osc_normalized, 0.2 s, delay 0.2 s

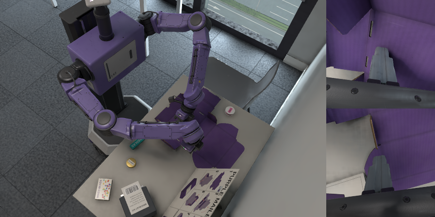R 649 -65 78, 6 18 -98, -3 98 18, 0. L 515 -22 16, 2 -52 -86, -2 86 -52, 0. Base. Camera 868 -528 1230, -34 39 -86, 74 67 1

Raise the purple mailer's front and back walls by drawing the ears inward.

[-0.109, -0.004, 0.057, 0.004, -0.097, 0.006, 1.00, 0.000, 0.000, 0.000, 0.000, 0.000, 0.000, 1.00, 0.000, 0.000, 0.000]
